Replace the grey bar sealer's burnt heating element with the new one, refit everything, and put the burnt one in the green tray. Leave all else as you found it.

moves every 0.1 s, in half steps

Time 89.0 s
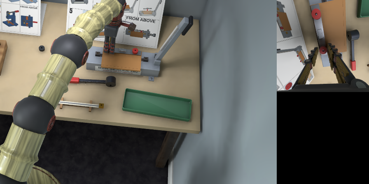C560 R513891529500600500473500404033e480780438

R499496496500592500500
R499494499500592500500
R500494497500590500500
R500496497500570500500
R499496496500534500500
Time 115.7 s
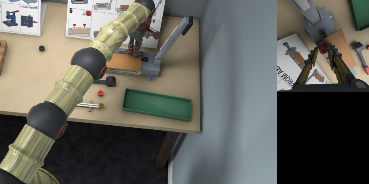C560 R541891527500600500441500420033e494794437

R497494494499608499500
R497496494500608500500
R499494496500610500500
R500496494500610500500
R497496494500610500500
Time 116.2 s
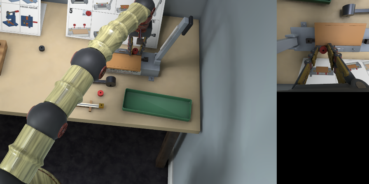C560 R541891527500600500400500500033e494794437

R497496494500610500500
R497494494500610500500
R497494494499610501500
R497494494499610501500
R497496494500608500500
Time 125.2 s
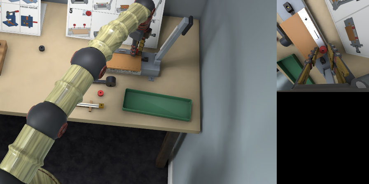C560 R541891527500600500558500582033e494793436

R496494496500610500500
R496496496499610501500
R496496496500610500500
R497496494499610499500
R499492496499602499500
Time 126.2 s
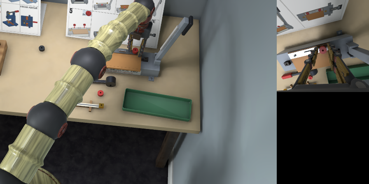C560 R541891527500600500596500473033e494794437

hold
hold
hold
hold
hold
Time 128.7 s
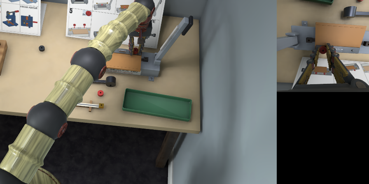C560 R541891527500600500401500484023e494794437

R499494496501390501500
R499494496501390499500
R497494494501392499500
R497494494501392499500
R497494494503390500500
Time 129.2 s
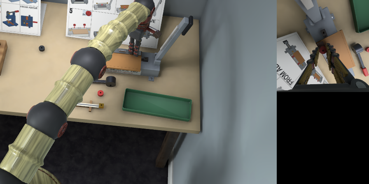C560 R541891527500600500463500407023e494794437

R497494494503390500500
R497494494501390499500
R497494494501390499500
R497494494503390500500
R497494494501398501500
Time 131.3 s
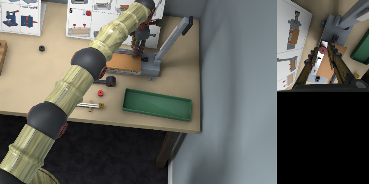C560 R541891527499600500522500403033e494794437

R499494496499604499500
R497496494500604500500
R497496494500604500500
R499494496499604499500
R499494496499604499500
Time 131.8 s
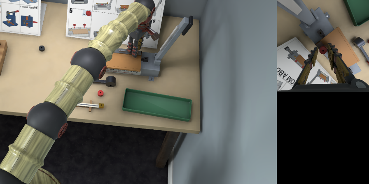C560 R541891527500600500438500421033e494794437

R499496496500604500500
R497496494500606500500
R499494493500606500500
R497494494500604500500
R499496496500604500500
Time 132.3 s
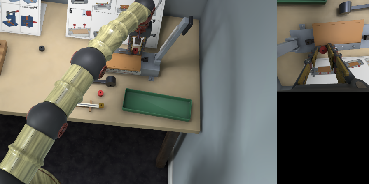C560 R541891527500600500400500509033e494793436

R497496494499604501500
R497496494499604501500
R499494496499604499500
R497494494499604499500
R497496494500604500500
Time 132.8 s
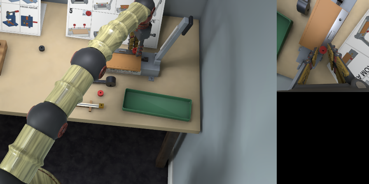C560 R541891527500600500462500592033e494794437

R497496494500598500500
R497496494500562500500
hold
hold
R499494496500500500484
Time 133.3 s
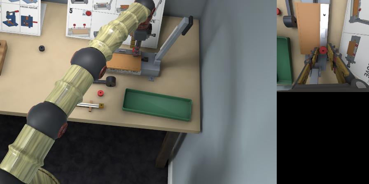C560 R541891527500600500498500600033e494793436

hold
hold
hold
hold
hold
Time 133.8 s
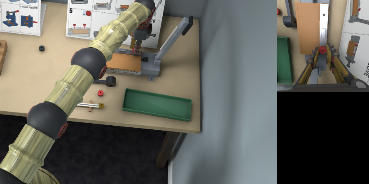C560 R541891527500600500498500600025e494794437

hold
hold
hold
R497496494500500500490
R497496494500492500500
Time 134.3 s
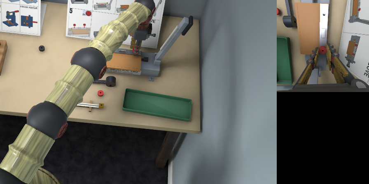C560 R541891527500600500497500600024e494794437

R497496494501456499500
R497496494501416499500
R497496494500398500500
R499496493501396501500
R499496493501396501500
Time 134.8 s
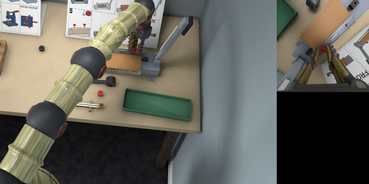C560 R541891527500600501425500567023e494793436

R499496493500394500500
R497494494500394500500
R499494493500396500500
R499494493500396500500
R500496494500396500500
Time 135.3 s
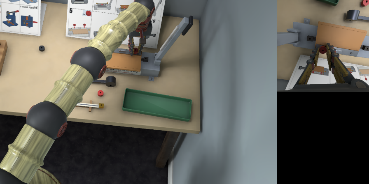C560 R541891527500600500401500483023e494793436

R500494494500396500500
R500494494500394500500
R500496494500394500500
R499496496501396501500
R499496496501396501500
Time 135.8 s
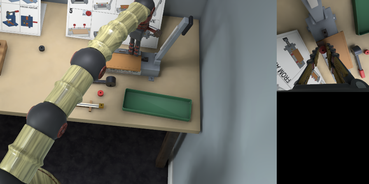C560 R541891527499600500469500405023e494794437

R499494496501396499500
R499494496501394499500
R499494496501394499500
R499494496503396500500
R499494496503404500500
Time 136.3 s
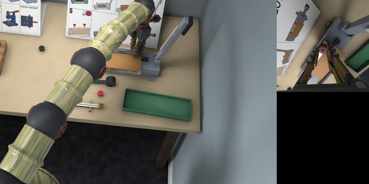C560 R541891527500600500562500422023e494794437

R497492494503440500500
R497490494500478500500
R499490496500496500500
hold
hold
hold
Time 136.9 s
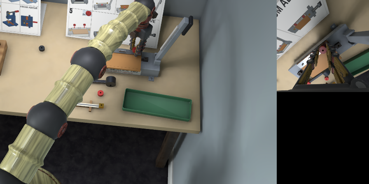C560 R541890527500600500576500435023e494793436

R494476489500510500500
R490460479500522500500
R481460456500542500500
R470474436500562500500
R466486427497576500500
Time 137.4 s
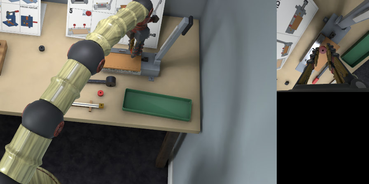C560 R537884519500600501552501415023e492775431

R466494424497588500500
R466502427497594500500
R467502428499596501500
R469506432499596501500
R469510432499596501500
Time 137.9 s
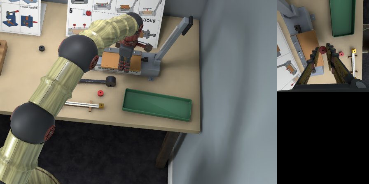C560 R528885500500600501468501405023e487758422

R470520434497596500500
R470528436499596501500
R473544442499594501500
R477558449499594501500
R484566462499586501500
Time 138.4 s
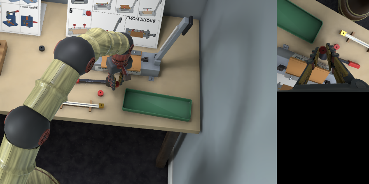C560 R521896484500600500406500467023e485754418

R490564476500570500500
R494550489499546499500
R496536493500524500500
R497518497500510500500
R499508496
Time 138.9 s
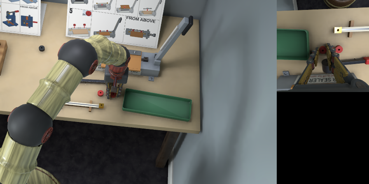C560 R520909481499600500400499505023e487762420

R500502497501500499500
hold
R500502497500500500500
hold
R500502497500500500514
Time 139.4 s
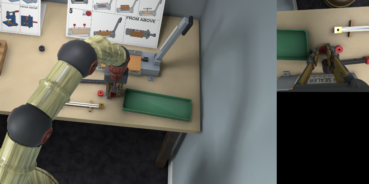C560 R520910481500600500400500506023e487762421

hold
hold
hold
hold
hold
R497496497
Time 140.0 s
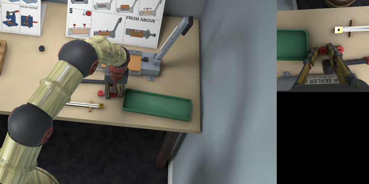C560 R520910481500600500400500506037e487762421

hold
hold
hold
hold
hold
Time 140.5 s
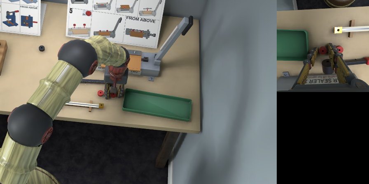C560 R520910481500600500400500506037e487762421

R500496500
R500498500
hold
hold
R499472499500504500492
R500446500500512500500
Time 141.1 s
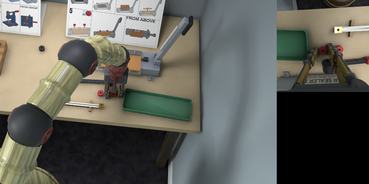C560 R520909481500600500400500507038e487761420

R503418511500534500500
R503408523500556500500
R506412548500574500500
R510428572499582501500
R512452588499588501500
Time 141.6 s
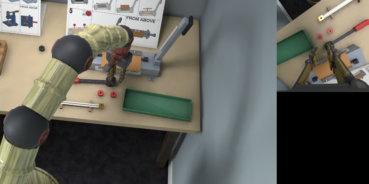C560 R521887492500600500418500558029e484753419

R515468596499590501500
R516482598500590500500
R515488599501586499500
R512496590501572499500
R512500579501558499500
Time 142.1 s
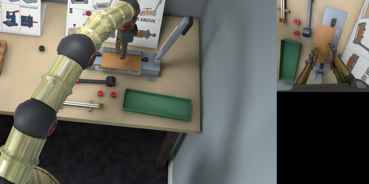C560 R525883516500600499479501598029e486771432

R507510555501540499500
R503514534501524499500
R500510511503510500500
hold
hold
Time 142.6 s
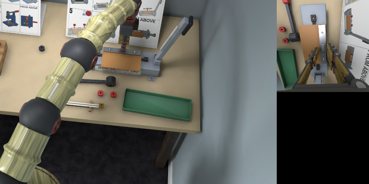C560 R527886528500600499506501600029e487782437

hold
R499510499
R500520500
R500522497
R499514496
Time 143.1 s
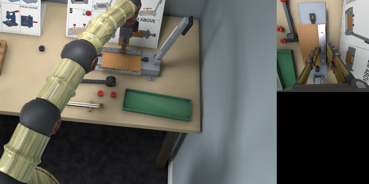C560 R527889528500600500505500600029e487785437

R497508494
R499504496
hold
hold
hold
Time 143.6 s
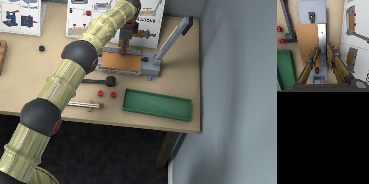C560 R527892528500600500505500600029e487786437

hold
hold
R497494494
hold
R496494496
hold
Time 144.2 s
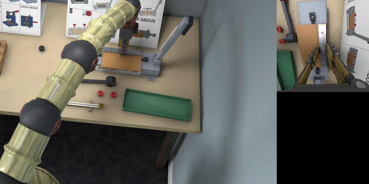C560 R527892528500600500505500600029e487786437

hold
hold
R500496497500500500477
hold
R499496496
hold
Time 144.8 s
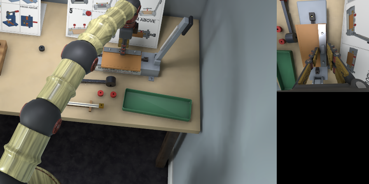C560 R527892528500600500505500600029e487786437

hold
hold
hold
hold
hold
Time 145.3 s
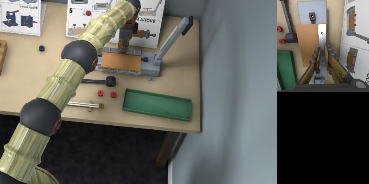C560 R527892528500600500505500600012e487786437

hold
hold
hold
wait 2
R499478496
R496460496
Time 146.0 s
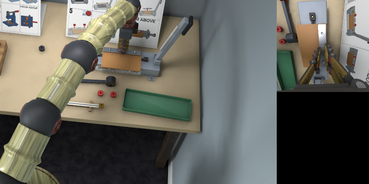C560 R527891528500600499505501600011e487785437

R484446496500498500500
R466448492500492500500
R433460485500486500500
R407474481500482500500
R391490479500478500500
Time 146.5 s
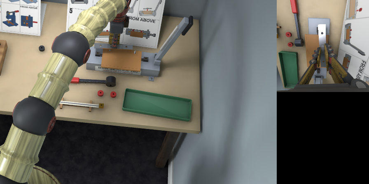C560 R514881525500600500496500600011e479770434

R390500478500474500500
R392506478499472501500
R394508479499472501500
R392510481499472501500
R391514479499470501500
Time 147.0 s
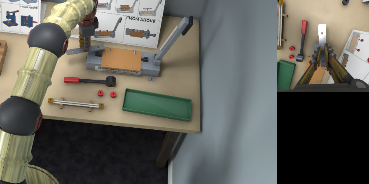C560 R484884521500600500470500596011e464760433

R391516479500470500500
R392520478500472500500
R395524478500472503500
R399532479500474503500
R405540482500476500500
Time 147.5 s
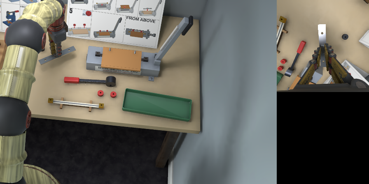C560 R455892516500600500446500584011e450758432

R412550481500478500500
R435552486501482501500
R459550490501488501500
R480540494500494503500
R493528496500496500500
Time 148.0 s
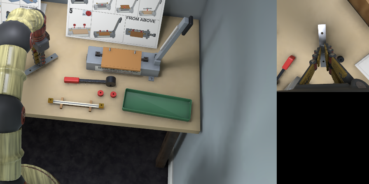C560 R440905513501600500434501576011e441766436

R500512497
R500504497
R500502497
hold
hold
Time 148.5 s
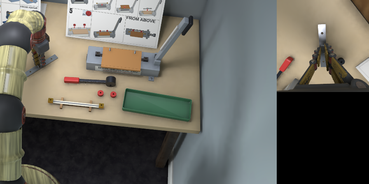C560 R440908513501600500433501575011e441767437

R500502497500500500518
hold
hold
hold
hold
hold
